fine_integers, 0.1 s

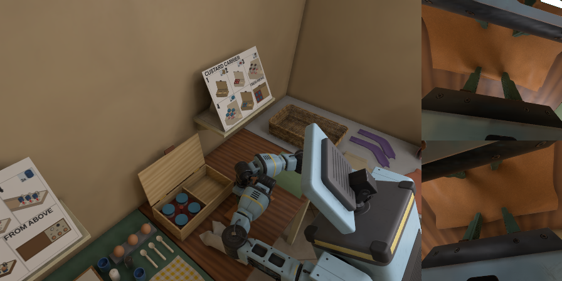R 574 -5 20, -7 -1 -100, -2 100 0, 43. L 483 -11 20, 8 0 -100, 2 -100 0, 45. Base. Camera 132 733 1141, 51 -57 -65, -74 -67 0
57374,-536,1988,298,-30753,83,4349,48286,-1138,2046,31382,325,1254,4530,0,0,0

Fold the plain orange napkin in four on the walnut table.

57374,-533,1988,292,-30754,83,4649,48288,-1142,2057,31380,324,1258,4530,-1,0,0
